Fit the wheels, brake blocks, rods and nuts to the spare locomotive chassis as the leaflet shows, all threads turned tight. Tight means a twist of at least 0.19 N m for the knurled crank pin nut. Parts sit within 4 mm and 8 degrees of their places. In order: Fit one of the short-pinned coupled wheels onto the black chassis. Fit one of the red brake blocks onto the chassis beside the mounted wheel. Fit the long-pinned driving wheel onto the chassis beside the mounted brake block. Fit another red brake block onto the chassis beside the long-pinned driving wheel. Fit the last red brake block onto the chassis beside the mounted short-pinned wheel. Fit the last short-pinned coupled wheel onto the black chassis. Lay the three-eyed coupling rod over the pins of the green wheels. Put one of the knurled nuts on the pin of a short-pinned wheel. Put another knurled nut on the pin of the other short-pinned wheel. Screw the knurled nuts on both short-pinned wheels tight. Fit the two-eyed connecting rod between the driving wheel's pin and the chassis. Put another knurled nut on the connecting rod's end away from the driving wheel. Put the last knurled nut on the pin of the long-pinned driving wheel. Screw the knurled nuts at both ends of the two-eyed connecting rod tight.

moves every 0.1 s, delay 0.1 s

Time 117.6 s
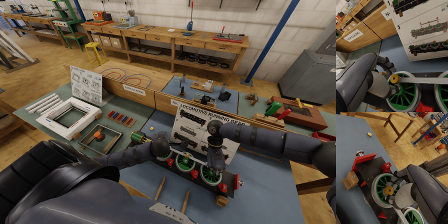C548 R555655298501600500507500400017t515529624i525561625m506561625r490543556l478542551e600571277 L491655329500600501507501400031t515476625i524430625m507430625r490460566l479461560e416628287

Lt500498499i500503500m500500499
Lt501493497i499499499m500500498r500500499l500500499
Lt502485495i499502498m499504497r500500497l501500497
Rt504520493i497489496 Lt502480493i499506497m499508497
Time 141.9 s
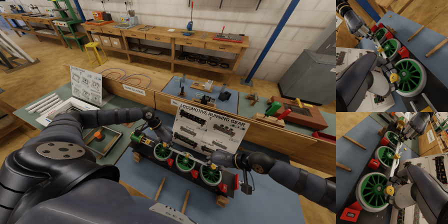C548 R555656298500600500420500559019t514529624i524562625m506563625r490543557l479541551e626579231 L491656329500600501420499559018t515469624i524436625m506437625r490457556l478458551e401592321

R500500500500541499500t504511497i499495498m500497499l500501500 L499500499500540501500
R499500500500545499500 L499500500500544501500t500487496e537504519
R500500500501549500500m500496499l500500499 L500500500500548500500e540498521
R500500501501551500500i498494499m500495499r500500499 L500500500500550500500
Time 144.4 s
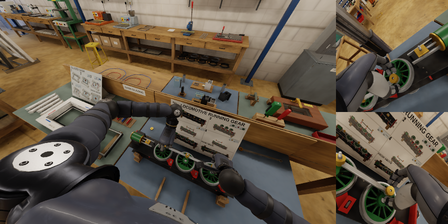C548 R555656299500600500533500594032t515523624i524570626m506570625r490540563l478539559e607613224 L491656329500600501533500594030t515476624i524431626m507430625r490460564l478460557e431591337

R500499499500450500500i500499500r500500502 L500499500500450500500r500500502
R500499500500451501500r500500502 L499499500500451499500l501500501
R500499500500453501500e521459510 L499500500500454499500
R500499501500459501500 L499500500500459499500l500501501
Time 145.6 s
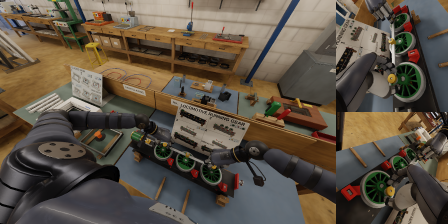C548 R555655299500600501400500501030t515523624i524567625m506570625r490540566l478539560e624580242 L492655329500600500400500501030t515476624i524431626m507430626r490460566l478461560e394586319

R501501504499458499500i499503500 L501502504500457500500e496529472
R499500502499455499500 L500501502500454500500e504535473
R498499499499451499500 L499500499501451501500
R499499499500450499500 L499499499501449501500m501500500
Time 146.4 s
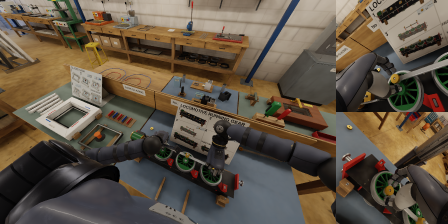C548 R555656299500600501486501401032t515523624i524570625m506570625r490540566l478539560e605579270 L491655329501600501486501401031t515476624i523430626m507430625r490460566l478461560e406620292

R500500499 L500500497
R500500499500498500500 L501500498500498501500
Rt500503500i500499500m500498500e500496501 Lt500497500i500503500m500503500
Rt500506500i500497500m500495500 L500501500500500501500t500495500i500506500m500505500
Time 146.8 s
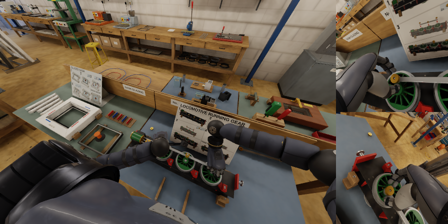C548 R555656299500600500507500400032t515524624i524570625m506570625r490540566l478539560e601577274 L491655329500600500506500400031t515476624i523430626m507430625r490460566l478461560e416628287

Lt500495500m500505500
Rt500505500i500497501m500495500 Lt500497499i500502499m500502499
Rt501500500i500497501 Lt501489497i500504498m499504498r500500498l500500498
Rt500499500i500496500m500499500 Lt502480493i499508497m499508496r500500497l501500497
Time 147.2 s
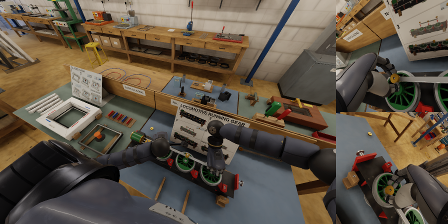C548 R555656299500600500506500400022t515528625i524567626m506564625r490540566l478539560e601577275 L491656329500600500506500400022t515472624i523435625m507435625r490460566l478461560e416628287

Rt501510497i500497498m500496498r500500499l500500499 Lt503473490i498512496m499511495r500500497
Rt501518495i499495498m500494497r500500497l501500497 Lt503472489i498513496m500510496r500500497l501499497
R500500500500502500500t501514496i499497499m500496498 L500499501500501500500i498514495m500510496r500500497
R500500499500517500500t501514496i499496499m500495498r500500497l501501497 L501499501500517500500t503474490i498514496m500509497r500500497l501499498e480486512
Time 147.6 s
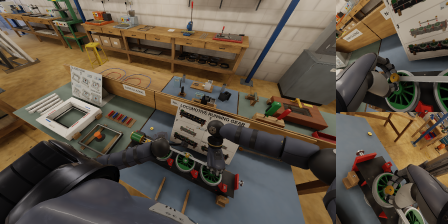C548 R555656299500600500506500400019t515530624i523564625m506563625r490540564l479539558e601577275 L491656328499600500506500400017t515469624i523436625m506439623r490460562l479460556e416628287

R501500499500537500500t501515495i499494498m499494497r500500497l501501497 L501499501500537500500t503476491i498513496m500508497r500500497l500500498
R500500499500548500500t502517494i499494498m499493497r500500497 L500499501500548500500t503477492i499510497m500507497l500500498
R500499499500551501500t502519494i499493498m499492497r500500497l500500498e527505468 L500500501500551500500t503480493i499509497m500506498r500499497l500500498
R500499499501551501500t503521493i499492498m500491497r500500497l500500498 L500500500499551499500t502482494i499508497m500504498l500499498
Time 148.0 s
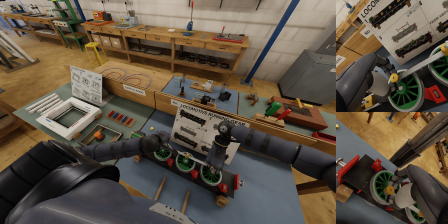C548 R555656299501600500452501412018t514530624i523563624m506563624r490540560l479540555e607579268 L492656329499600500452500412017t515470624i524437625m506439624r490460559l479460553e402616294

R500499499500551501500t503522493l500500498e526501463 L500499499499551499500t501484495i499507498m500504499
R499499499500548501500t503521493r500501498l500501498 L500500499499548500500t501485495r500499499l500499499
R499499499501544501500t503519494i499493498m500492497 L500500500499543500500t501485495m500505498l500499499
R499499500501541501500t503517494i499494498m500493497 L499499499499540499500t501484495i499509497r500499499e502473524
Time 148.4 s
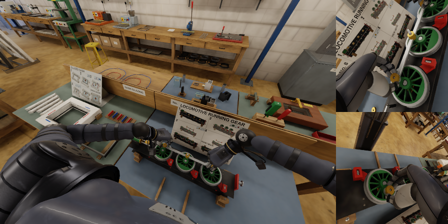C548 R555656298501600500403501474017t514531624i524563625m506563625r491541557l479541552e620580248 L491656329498600500403499474018t517470624i523435625m506439624r490458557l478459551e391593310

R499499500501540501500t503516495i499495498r499501499l500501499 L499500498499539499500t499484495i500509497r499499499
R499499499501539501500t503515496m500494498e512492475 L499500499500539499500i499511497m500504499r499499499
R499500499500538500500r499501499 L499499498500538500500t501488497i499509498m500504499
R499500499500537500500r500502499e506499479 L499499498499537500500
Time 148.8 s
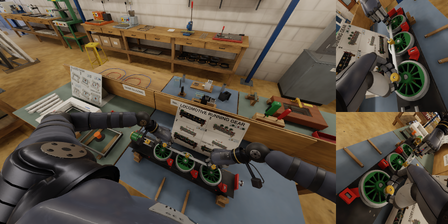C548 R555656299501600500403500526018t514531624i524564624m506563625r490541556l478542551e624578239 L491656329500600501403500525017t514468623i524435625m506438624r490458556l478458551e394588317

R498499499500536501500e502517471 L499500498499537500500t502487496i498510497r500499500
R498500499500537501500e496534466 L499500498500538500500t503486496m500505498
R499500499500539500500e491539467 L498500498500540501500t503488497i499509498
R499500500500542500500t503515495i499496499 L498500499500542501500
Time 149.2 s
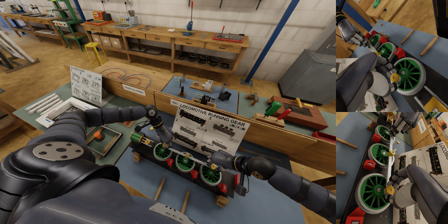C548 R554656298500600500438500578018t514531624i523564624m506563625r490543556l478542551e624588224 L491656329500600500438500579017t513469624i524436625m506438624r490457556l478458551e406593325

R499500500500546500500 L498500499500545501500t504486496
R499499500501548499500t503513496 L497500499500547501500t504488497i498508498m500503499e538502518
R499500501501550499500t503514496i499495499 L497500500500549501500t504489497i498507498
R499500501500551500500 L497500500500550501500t504491497i499505498m500502499
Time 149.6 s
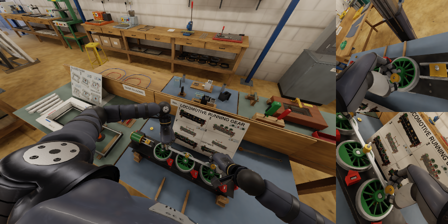C548 R554656298500600500494500600018t515531624i523564625m506563625r490543556l478542551e618600219 L491656329500600500495500600017t514470624i524436626m506438624r490457556l478458551e418595330

R499499501500552500500e461541518 L497500500500550501500t503491498e535494514
R500499501500544499500 L498500501500542501500t503491498m500501500e528486515
R500499501499524499500 L498500502501523501500t503487497i499506499m500502500
L497499501501507500500t504486496i499507498m500503499
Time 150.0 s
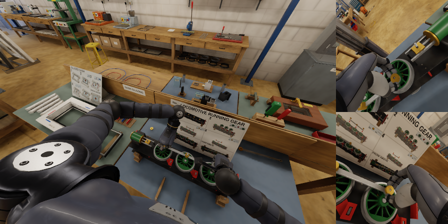C548 R554656299499600501558499582018t514531624i523564625m506563625r490543556l478542551e603617225 L492656328500600499557501582018t514470624i524436625m506438624r490457556l478458551e433592337

Lt503488497
R500500500 L498500501t503489497m500502499
Rt503513496i500496499 Lt503490497i499506498
Rt502508498i500498499m500496498 Lt502494499i499504499m500501500
Rt500501500i500499500m500499500 Lt500499500i500501500m500501500
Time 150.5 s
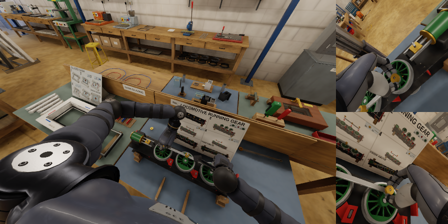C548 R555656299499600501559500580018t515530624i524564625m507563625r490543556l478542551e601618226 L492656328500600500560500580018t514470624i523436625m506439624r490457556l478458551e435591337

Rt500499500i499501500m500501500 Lt500501500i500499500m500499500
Rt500498500i499503500m500503500 Lt500502500i500497500m500497500
Rt500497500i500504500m500504500 Lt501503500i500496500m500496500
Rt500497500i500504500m500504500 Lt501504500i500495500m500494500r500501501l500501501
Rt500497500i500501500m500503500r500499501l500500501 Li500497500r500500503
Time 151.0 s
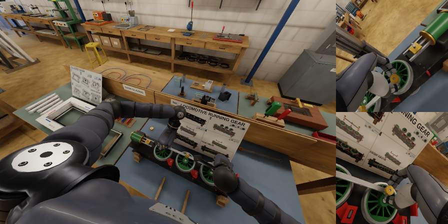C548 R555656299500600501560500580026t515527624i523568625m507567625r490543556l478542551e602618226 L491655329500600500559500580025t514474625i523433625m506435625r490457556l478458551e435591337

Ri500501500m500502500r500498504l500499504 Lr500501504l501502505
Rt500498500l500499503 L501500500m500498501r500501503l501501503
Rr500499506l501498505 Lr500503504l501501505
R500500500500492499500r500499505l500500503 L500500500500492500500r500502504
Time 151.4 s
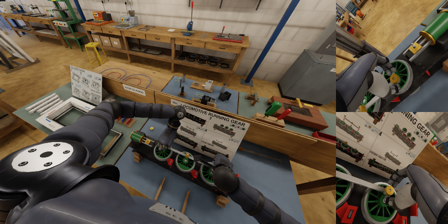C548 R555656299500600500560500580030t514524624i523569625m507569625r490541560l478541554e601618226 L491656329500600500559500581031t514476625i523430625m506431625r490458560l478460555e435591337

R500500500500472499500r500499504l500500503 L500500500500473500500l500500504
R500500500500456500500r500500502l500500502 L499500500500456500500r500500502l500500502
R500499499500451500500r500500502e538458485 L500500499500450500500r500500502e464498490
R500499499500450500500 L500500499500450500500
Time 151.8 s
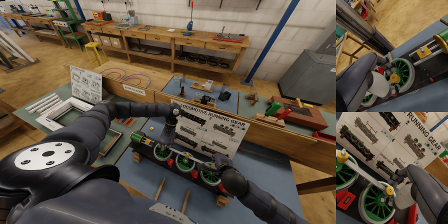C548 R555656299501600500526500597031t514524624i523569625m507569625r490540564l478540558e610610222 L491656329500600500526500597031t514477625i523430625m506430626r490460564l478461559e428592335

R500499500500450501500l501500501 L499500500501451499500
R499499500500453501500 L499500500501453499500
R500499500500457501500l500499501 L500500500500458499500
R500499500500461501500l500499501e512466523 L501499501500461499500m500502499
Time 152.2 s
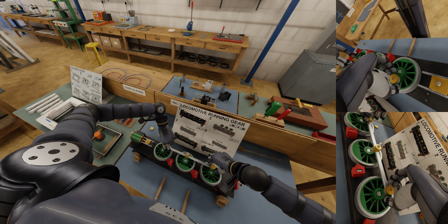C548 R555656298501600500447500585031t514524624i523569625m507569625r490540566l479540559e624590223 L491656328499600500447499585033t514477625i523430625m507428626r490460565l478461559e408590327

R502500501500463501500 L502499503501463499500m499504499
R503501503499464500500 L503500505501463499500m498505498
R502501503499464500500 L504500507502463499500m498506498
R501500503500463500500 L504500510502462499500m497507498
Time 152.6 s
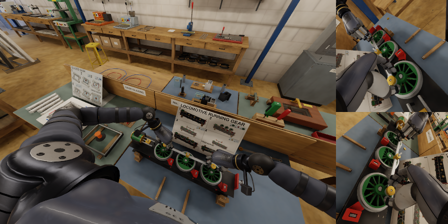C548 R555656299501600501413501549031t514524624i523569625m507569625r490540566l479539560e626582233 L491656327498600499413499550033t514477625i523430625m510426626r490460565l478461559e400587323

R500500503500461501500 L504500512502460499500m495508498e484503482
R500501504499459501500 L504500514503458499500e486517474
R501502505499458500500 L503500518504455500500i500499500m493508498e491530468
R500501504499456499500 L501503505501455500500m498501500e498535468
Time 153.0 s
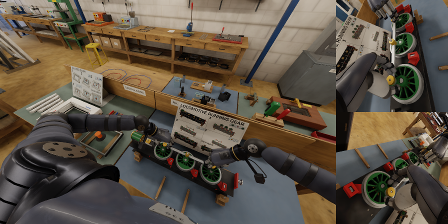C548 R555656299500600501400500493031t514524624i523569625m507569625r490540566l479539560e622582244 L491655329500600500400500494030t515477625i523431625m507432625r490460565l478461559e392589315

R499499500500453499500 L499500501501452500500m500498501e505539468
R499499497500451499500 L499498498502450500500m501496501
R500499498500450499500 L499499498502449501500
R500501500500450499500e475492535 L500500500501449501500
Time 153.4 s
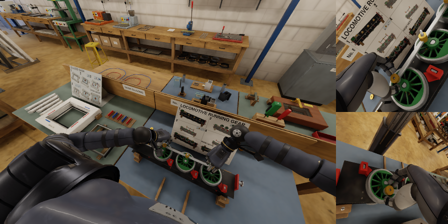C548 R555655299500600501436500423031t514524624i523569625m507569625r490540566l479539560e611582263 L491656329500600500435500424031t515477625i523431625m506431625r490460566l478461559e397611296

R501501502500450499500e475486534 L501501502500449501500
R501500502500452499500 L501500501500451501500
R500500500500469500500 L500499498501468501500
L501499497
